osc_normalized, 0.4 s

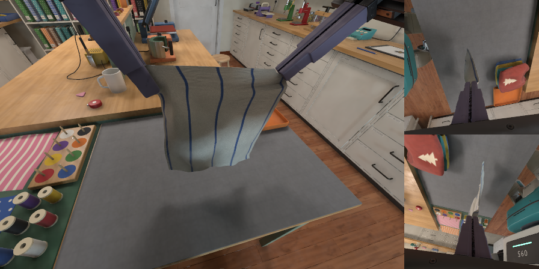R 416 -149 1149, -10 67 -73, -96 -25 -9, 2. L 357 79 1151, 16 -31 -94, 96 25 8, 2. Base. Head 0 46. Camera 151 0 1258, 70 0 -72, 0 -100 0

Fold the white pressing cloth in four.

[-0.002, 0.013, 0.001, 0.000, 0.000, 0.000, 1.00, 0.003, -0.010, -0.004, 0.000, 0.000, 0.000, 0.99, 0.000, 0.000, 0.000, 0.000, 0.000]
